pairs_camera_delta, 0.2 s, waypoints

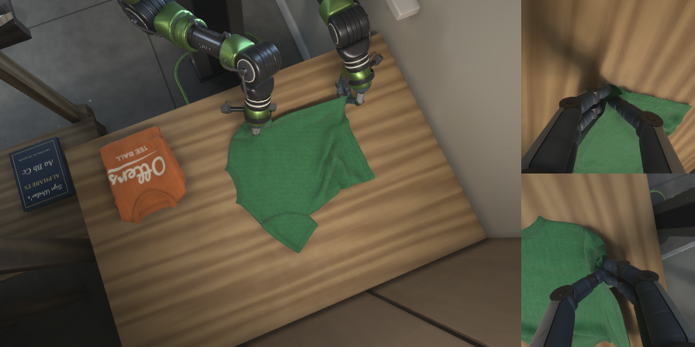R -22 -150 914, -11 3 99, -11 -99 2, 0, tips 0 -8 144, 12 3 146, -12 2 147. L 250 -218 960, 5 28 96, 55 79 -26, 0, tips 0 6 146, 12 -3 148, -12 -4 147. Base. Camera 973, 0 -19 -98

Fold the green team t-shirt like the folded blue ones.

R: position x=+6 y=+12 z=-8 rotation rx=+1.0 ry=-0.3 rz=-1.5 thumb thumb_x=+0 thumb_y=+21 thumb_z=-12 index index_x=+0 index_y=-16 index_z=-9 middle middle_x=+0 middle_y=-19 middle_z=-10 | L: position x=+2 y=+5 z=-3 rotation rx=+2.0 ry=-1.1 rz=-0.3 thumb thumb_x=+0 thumb_y=-25 thumb_z=-14 index index_x=+0 index_y=+21 index_z=-11 middle middle_x=+0 middle_y=+20 middle_z=-11 | base forward=+0 left=+0 turn_left=+0.0
